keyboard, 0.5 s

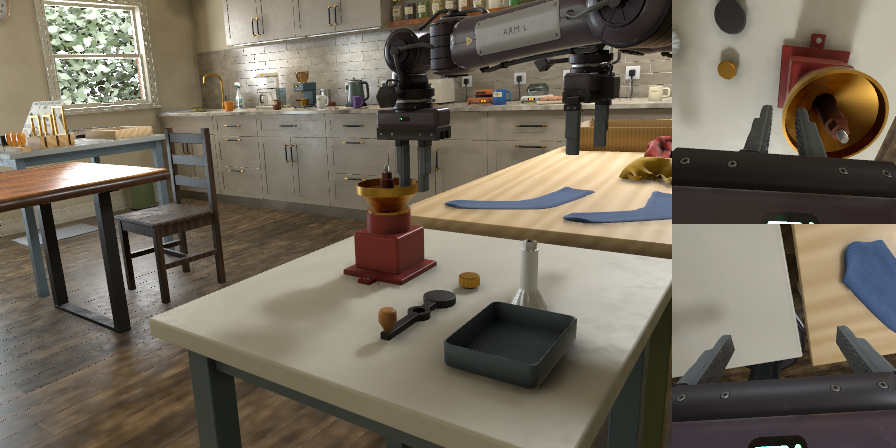R 435 130 1010, 0 100 0, 70 0 72, 110. L 119 168 926, 0 100 0, -79 0 61, 24. Base. Camera 1127, -1 24 97, 100 6 0

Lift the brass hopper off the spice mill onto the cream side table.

L> r1 x24
